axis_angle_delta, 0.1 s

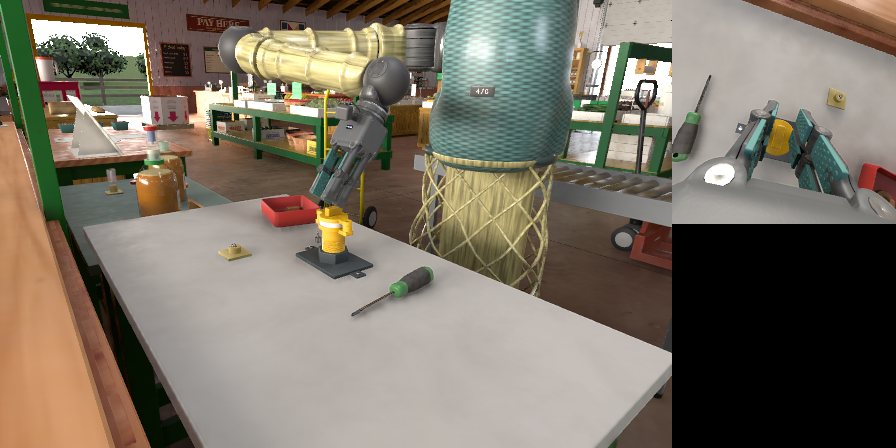R 721 -153 140, 50 -23 -83, -42 -91 0, 26. Camera 1374 209 331, -84 -45 -32, -48 88 2

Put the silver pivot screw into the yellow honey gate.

position: 0.3 -0.6 1.4; rotation: -0.64 0.16 -0.75 0.1
